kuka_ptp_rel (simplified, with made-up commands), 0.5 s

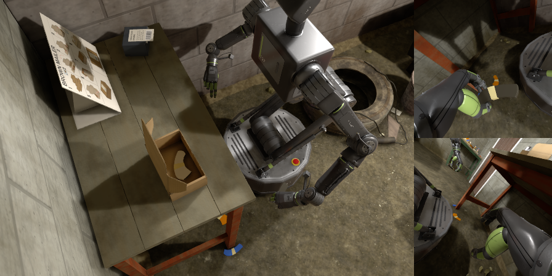R joints -36 30 13 90 105 -62 -109, 202 -296 499, 19 32 -93, 45 81 37, 70, tips 15 4 124, 24 89 125, 6 89 126, -10 40 66, -21 39 59. L joints -39 34 12 86 92 -42 -74, 179 382 444, -7 -15 -99, -88 47 0, 30, tips 15 -24 124, 24 -69 125, 7 -69 125, -10 -43 56, -22 -42 51. Torso joints 271. Base. Camera 686 728 1995, -19 -45 -87, -90 43 -2

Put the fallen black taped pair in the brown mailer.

R: GRIP(69.5)
L: PTP_REL {A1 1.17, A2 12.02, A3 8.75, A4 -4.42, A5 14.60, A6 -19.56, A7 9.86}
L: GRIP(15.3)
